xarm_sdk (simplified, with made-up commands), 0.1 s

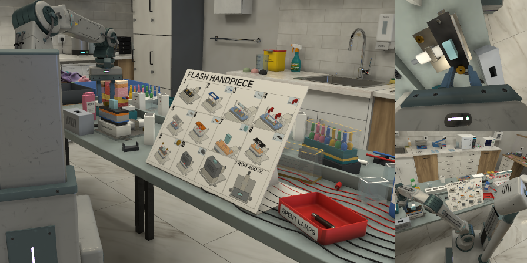R 576 -234 119, -1 1 -100, -5 100 1, 32. Base. Camera -893 -50 384, 91 -34 -25, -34 -94 2
arm.set_servo_cartesian([576.1, -234.4, 119.2, 179.4, -0.3, -177.1])
arm.set_gripper_position(250)
base.move(0.0, 0.0, 0.0)

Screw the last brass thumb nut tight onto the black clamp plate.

arm.set_servo_cartesian([571.4, -241.7, 150.6, 179.4, 0.1, -154.0])
